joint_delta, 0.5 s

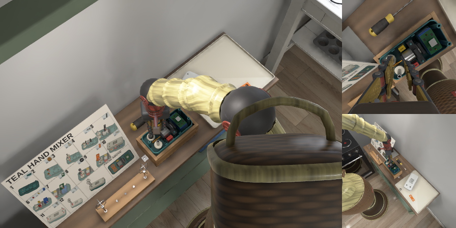R joints -26 4 37 100 0 38 39, 473 224 173, 1 1 -100, -22 -98 -1, 24. Torso joints 312. Base. Camera -38 339 1439, 39 -13 -91, -33 -94 -1

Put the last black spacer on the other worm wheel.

R643469512540496480300500 B500500500
